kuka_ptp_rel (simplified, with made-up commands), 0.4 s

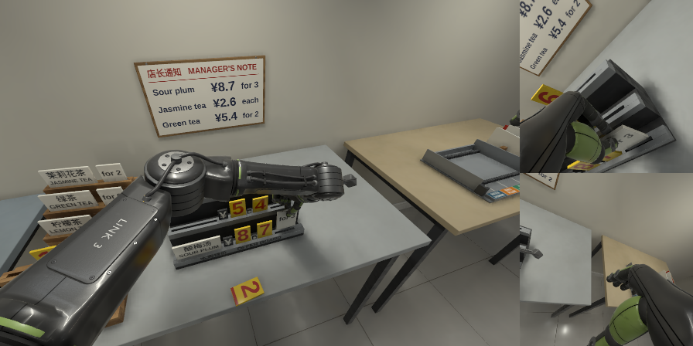R joints 139 67 -91 102 -84 98 -144, 413 -337 473, 0 0 -100, 100 0 0, 96, tips 15 -12 123, 21 106 124, 4 106 125, -13 107 122, -28 104 102. L joints 90 -2 -103 70 58 -95 102, 560 -3 124, -4 16 -99, -85 -53 -5, 0, tips 15 -35 125, 17 -51 125, 7 -44 64, -10 -42 57, -21 -41 52. Torso joints 472. Base. Head 9 37. Camera 110 10 604, 78 12 -61, 15 -99 0

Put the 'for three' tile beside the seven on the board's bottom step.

R: PTP_REL {A1 -0.55, A2 0.87, A3 -0.28, A4 1.30, A5 -0.34, A6 -0.76, A7 0.36}
L: PTP_REL {A1 -2.04, A2 -0.05, A3 1.07, A4 -0.66, A5 -2.27, A6 -0.23, A7 -0.36}
L: GRIP(0.2)
SET_torso({t1 7.8})
